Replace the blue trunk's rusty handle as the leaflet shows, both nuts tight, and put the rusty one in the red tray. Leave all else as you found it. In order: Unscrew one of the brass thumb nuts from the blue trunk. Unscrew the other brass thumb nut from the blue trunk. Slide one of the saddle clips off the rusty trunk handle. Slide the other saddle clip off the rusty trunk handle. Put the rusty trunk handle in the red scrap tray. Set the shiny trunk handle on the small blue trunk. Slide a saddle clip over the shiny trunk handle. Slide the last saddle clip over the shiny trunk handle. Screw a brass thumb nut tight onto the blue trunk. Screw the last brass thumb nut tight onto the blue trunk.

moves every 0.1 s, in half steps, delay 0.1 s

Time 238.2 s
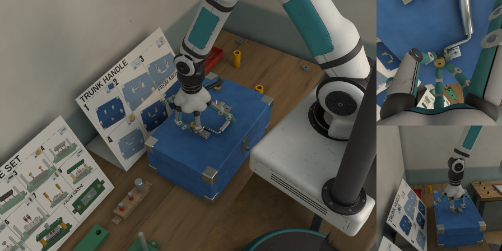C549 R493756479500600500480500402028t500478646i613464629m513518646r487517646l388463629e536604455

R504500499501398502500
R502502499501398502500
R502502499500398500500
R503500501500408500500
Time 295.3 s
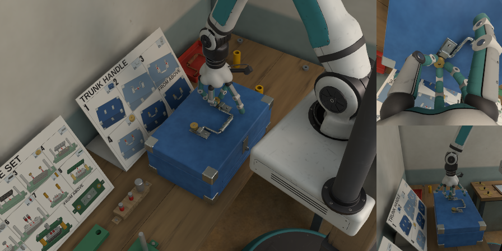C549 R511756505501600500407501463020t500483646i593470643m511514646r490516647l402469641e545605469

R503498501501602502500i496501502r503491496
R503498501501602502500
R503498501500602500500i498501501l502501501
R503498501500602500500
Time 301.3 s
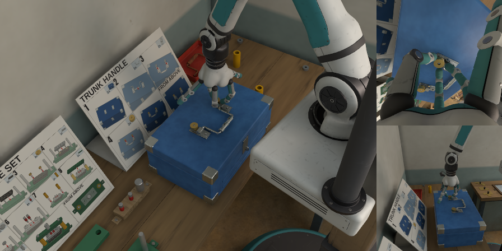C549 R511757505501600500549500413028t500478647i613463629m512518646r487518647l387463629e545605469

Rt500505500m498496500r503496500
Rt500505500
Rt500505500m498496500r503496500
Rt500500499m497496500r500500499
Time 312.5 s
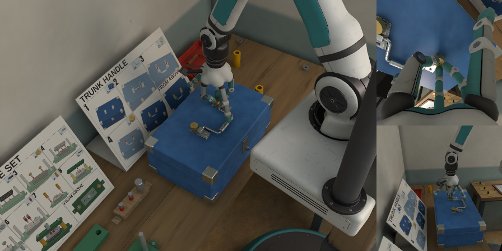C549 R511756505500600500591500542011t500487644i601467639m509511645r492512645l402468640e545604469

R502502499500602500500i499500500l506502503
R502502499501602502500i495501503l506502503
R502502499501602502500i494502504
R502502499500572500500i493502504
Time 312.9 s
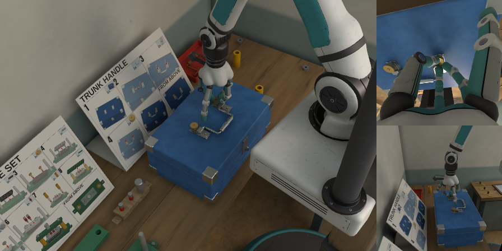C549 R511756505500600500594500467011t500488644i599468640m509511645r492511645l409471644e545604469

R500502500500530500500l502500501
hold
Ri497501501
Ri497501501
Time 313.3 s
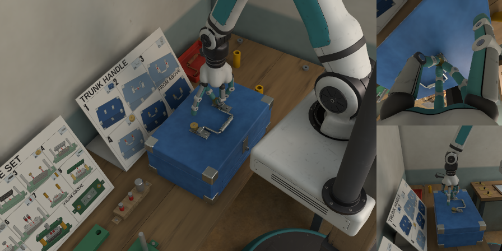C549 R511756505501600500584500446011t500488644i591470644m509511645r492511645l411471645e545604469

R503500501t500502499i501500499m498499499r502498499l497499498
R503498501t500497500i511497493m500503500r498502500l488496493
R500496500500468500500t500492502i517495489m503506502r496506502l482494489
R502496499500428500500t500491503m504507502r495507502l483495489
R503498501500404500500t500493502i510496493l488497492
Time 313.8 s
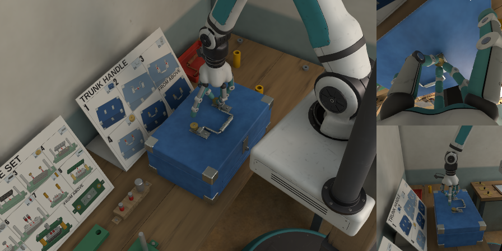C549 R511756505501600500595499469021t500481646i605466636m511515646r489515646l396466636e545604469

R503498501500398500500i507498495l492498493
R503498501500398500500i506498495
R503498501498398501500l498499498
R503500501498398501500
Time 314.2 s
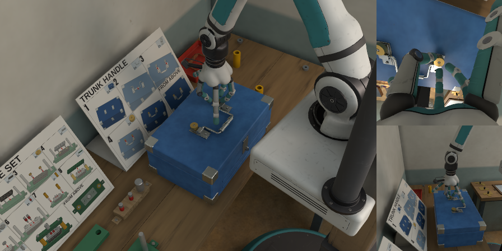C549 R511756505501600500590499544028t500478646i612464630m513518647r487518647l390465632e545604469

R503500501500398500500l498499498
R503498498500398500500l498499498
R502498499500398500500
R503498501500398500500l498499498
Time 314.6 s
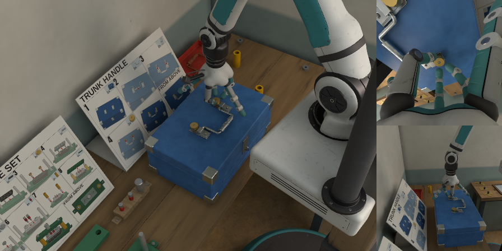C549 R511756505500600501533499594028t500478646i611464631m513518647r487518647l389464631e545604468

R503498501500396500500
R502498499499398498500l499500499
R502500499499398498500
R503500501498398501500
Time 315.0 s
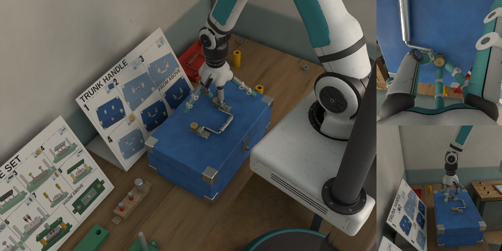C549 R511756505501600501457500590028t500478646i611464631m513518647r487518647l388464630e545604469

R503498501498398501500
R504498499500398500500l498499498
R502498499500398500500
R502498499500398500500
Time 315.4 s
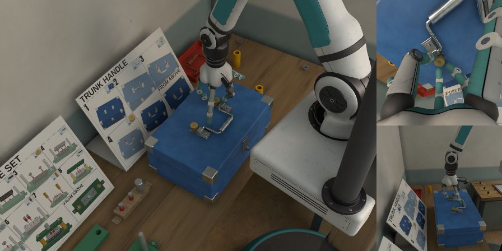C549 R511756505500600500406500535028t500478646i611464631m513518647r487518647l388463630e545604469

R503498501500398500500l499500499
R503500501500398500500
R503500501500398500500
R502498499500398500500
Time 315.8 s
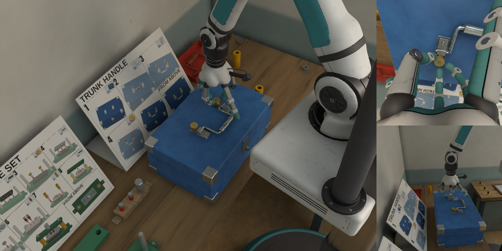C549 R511756505500600500408500460028t500478646i611464631m513518647r487518647l387463629e545604469

R502498499500398500500
R503498498500398500500
R503500501500398500500
R503500501500396500500
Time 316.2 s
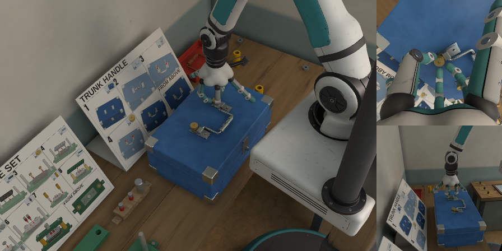C549 R511756505500600500463500407028t500478646i611464631m513518647r487518647l387463629e545604469

R503502501500398500500
R502502499500398500500
R502502499500400500500
R504500499500432500500
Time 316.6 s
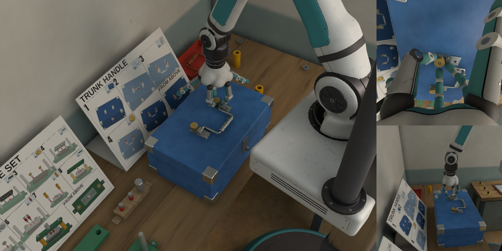C549 R511756505500600500538500407028t500478646i611464631m513518647r487518647l387463629e545605469

R504498499500474500500
hold
R503498501500500500500
Rt500501500m499499500r501498500
Rt500504500m497496500r503496500
R502500499t500505500r503495500
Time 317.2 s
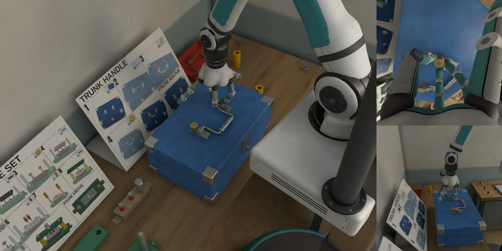C549 R511756505501600500549500413027t500479646i611464631m513518647r487517647l387463629e545604469

Rt500505500m497496500r504495500
Rt500505500m497495500r501499499
Rt500502499i501499499m498498499r502497498l501500501
Rt500506496i499500500m496495496r505494496l504501503
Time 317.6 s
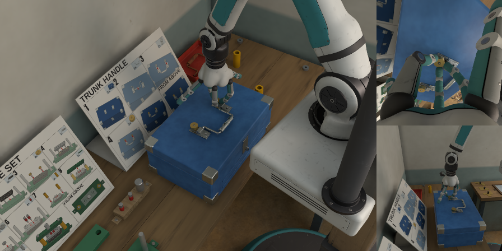C549 R511756505501600500548500412020t500483647i611464631m511514648r489515647l387463629e545604469

Rt500510493i496501503m494492493r507490494l506502505
R503500501500502500500t500508495i494502505m495493495r506492495l506502505
R503498501500536500500t500504498i494502505m497496498r504494497l506502505
R503500501500578500500i494502505r503496497l506502505
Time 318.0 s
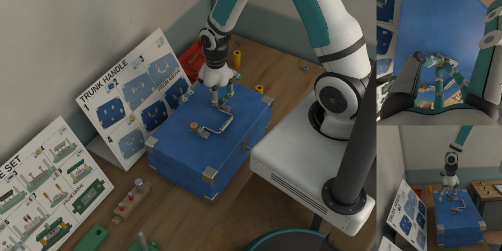C549 R511756505501600500539500408012t500488643i606465635m509511645r491512646l393465634e545604469

R501502502501600502500i494502504m498500500r501498499l506502505
R501502502501606502500i496501503
R503502501500606500500i498501501m498499499r502498499l502500501
R503502501500606500500l499500499
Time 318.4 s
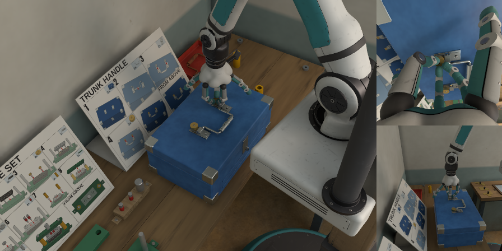C549 R511756505500600500464500407011t500488644i601467639m509511645r491512645l399467639e545604469

R503502501500606500500i501500499
R503502501501608502500l499500499
R504502502503608501500
R503502501500606500500
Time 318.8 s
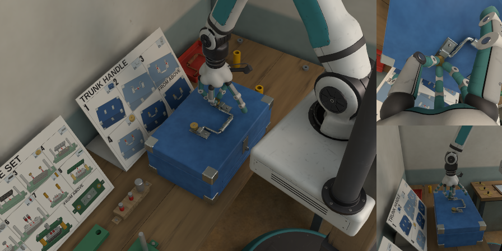C549 R511756505500600501408500460011t500488644i602467638m510511645r492512645l398467638e545604469

R504502499500606500500
R504502499500606500500r502497499
R504502499500606500500
R504502499500606500500t500502499i499500501m497499499r502497498l502500501
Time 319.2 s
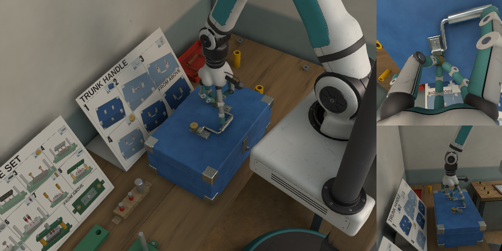C549 R511756505500600500407500537011t500487644i602467638m509510645r492511645l398467638e545604469

R504502499500606500500t500503499i497501502m497498499r502496498l503501502
R503502498500608500500t500504498i496501503m496497498r503496497l504501503
R503502498500608500500i495502503r503496498l505502503
R503502498501606502500t500505497i495502503m496496497r504495497l505502503
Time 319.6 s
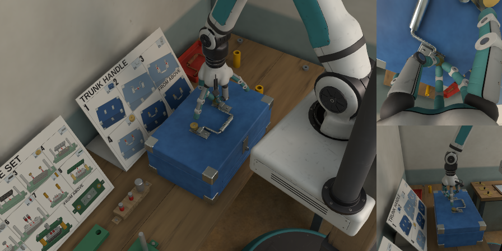C549 R511756505501600500462500592010t500487644i599468640m509510645r492510645l402468640e545604469

R503502498501606502500t500506497i495502503m495495497l505502503
R503502498500606500500t500506496i495502503m495495496r505494496l505501503
R502502499500604500500i495501503l505501503
R502502499500570500500i496501502r504494496l504501502
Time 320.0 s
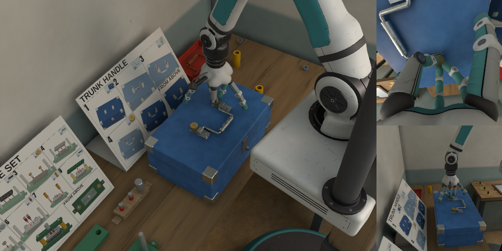C549 R511756505501600500538499593010t500487644i593470643m509510645r493511645l408470644e545604469

R502502499500530500500i497501501l503501501
hold
hold
R502498499
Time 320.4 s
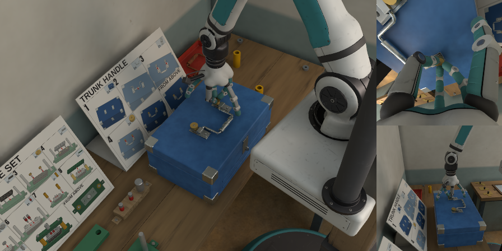C549 R511756505501600500549499587010t500487644i590471645m510510645r494511645l411471645e545604469

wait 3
Ri499500501
Rt500505497i502499499m495497497r502495497l497499499
Rt500499500i510496494m498502499r498500499l489497494
Rt500492502i517494489m502507501r494506501l482495489
Rt500490503i520494486m503508502r493507502
Rm504507502l488496491
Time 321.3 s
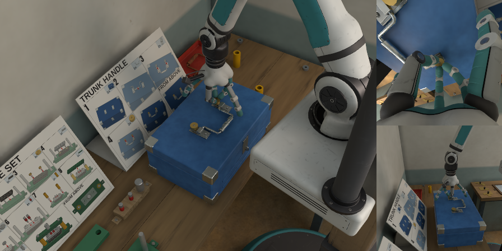C549 R511756505501600500550499587021t500481645i604466636m511515645r489515645l396467636e545604469

Ri509497493l491497493
R503500501500480500500
R503502501500450500500
R502502499498432501500
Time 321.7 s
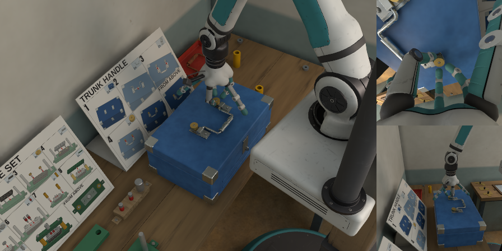C549 R511756505501600501534499594029t500477647i613463629m513518646r487518647l387464629e545604469

R502500499498428501500
R503502501500446500500
R503506501500476500500
hold
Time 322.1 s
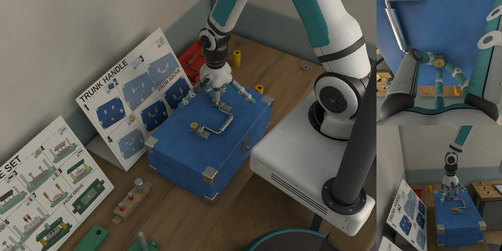C549 R511757505501600500496500600029t500477647i613463629m513518646r487518647l387464629e544605470

hold
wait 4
Rt500504500m498497500r502497500
Rt500505500m497496500r503496500
Rt500506500
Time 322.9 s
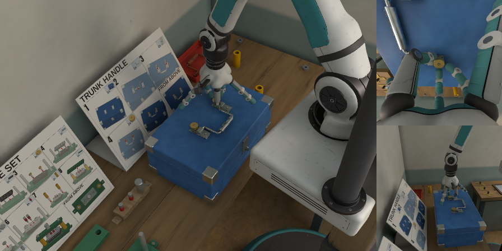C549 R511757505501600500496500600027t500479647i613463629m513518647r487517647l387464629e544605470

Rt500501500m497496500r503496500
Rm497496500r501500500
R503500501t500507496m497496497r504495497l501500501
Rt500518490i497501503m493489492r509488492l503501503
Rt500525484i494502506m489484487r512483487l506502505
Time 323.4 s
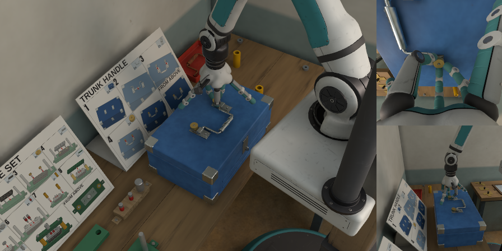C549 R511757505501600500496500600020t500481647i613463629m510514647r490515647l387464629e544605470

R503498498501514502500t500520488i493503506m491487491r509486490l507502506
R503498498501542502500t500519489i493503506r508486491l506502505
R504498499500564500500t500519489i494502505m491487491r508485490l506502505
R504498499500570500500t500521487i494502505m489486489r508481488l506502505
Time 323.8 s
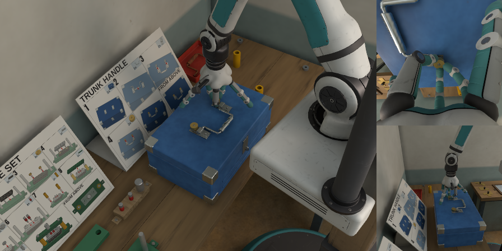C549 R511758505500600500517500599018t500483646i605466636m511513646r492516646l394466635e544605470

R503498501501570502500t500523485i494502504m486485487r508478486l506502504
R503498501501570502500t500522486i496501503m484487488r506478487
R502498499500556500500t500518489m486491491r503481490
R502498499500528500500t500521487i497501502m483490490r504479489l504501503
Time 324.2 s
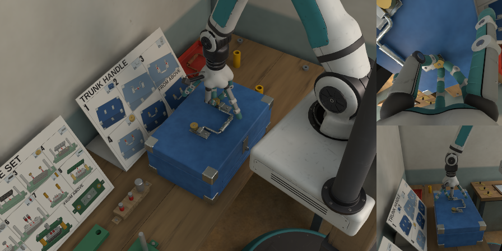C549 R511758505500600501564500577018t500484646i600468640m513510645r494516646l401468640e544605470

Rt501522486i499500500m481489488r507478487l506502503
Rt501524485m480488487r508477486l505501503
R503498501t501523485i499500500m479489487l501500500
Rt500512493i500500501m491493494r505488494l497499499
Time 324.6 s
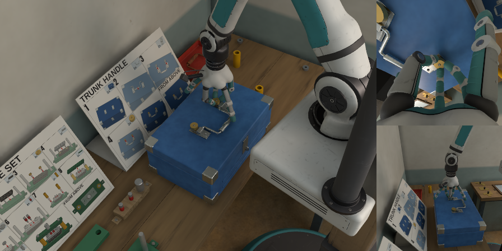C549 R511758505500600501569499573017t500484646i598468641m514510645r492515646l406470643e544605470

Rt500499500m500499500r500499500
Rm501500500r499500500
R503498501t500499500m500501500r499500500
Rr499500499
Rt500500499m500502499r499501499
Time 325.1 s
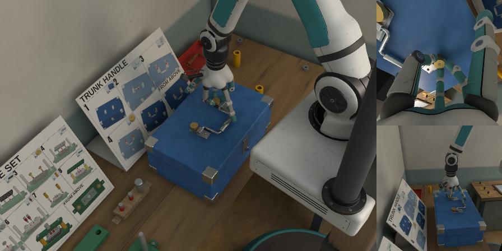C549 R511758505500600501569499573022t500481646i598468641m515511646r491517646l403469642e544605470

Rt500497499m501504499r498503499
hold
Rm501502500r499502500
Ri506498496m499502501r498500500l496499497
Rt500499501i509497494m498503502r498500501l490497492
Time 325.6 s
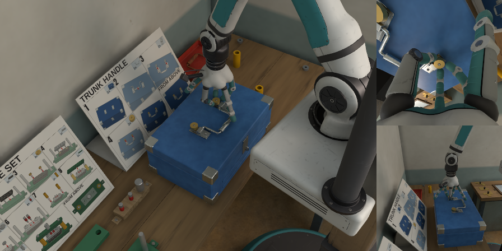C549 R511758505500600501569499573027t500479645i598468641m516515645r489519646l403468642e544605470

Rt500499501i511497491l491497493
Rt500499501i508497493m498502501r498500501l491497493
Ri507498494m499501500l488496490
Rm499501500l488496490
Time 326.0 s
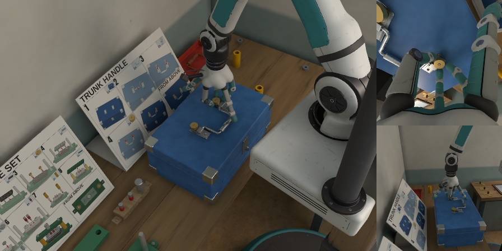C549 R511758505500600501569499573029t500477647i606465635m514518647r487519647l396466637e544605470

R503498501500476500500i506498495r500499500l491497492
R503498501500434500500l496499496
R503498501500404500500i504499496
R502498499500394500500l499500499
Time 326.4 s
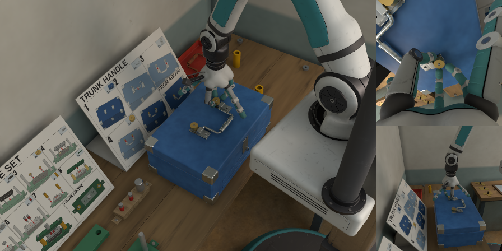C549 R511758505500600501533499595029t500477647i611464631m513518647r487518647l388464630e544605470

R502498499500418500500
R502500499500462500500
R503500501500490500500
R503498501
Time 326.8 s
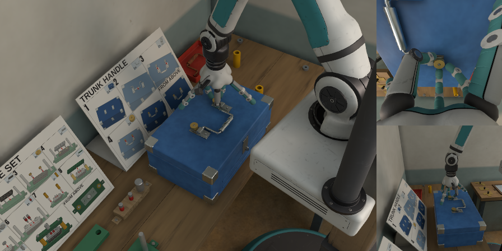C549 R511758505500600501495499600029t500477647i613464629m513518647r487518647l387464629e544605470

hold
Rt500504500m498497500r502497500
Rt500505500m497496500r503496500
Rt500505500m497496500r503496500
Rt500505500m497496500r503496500
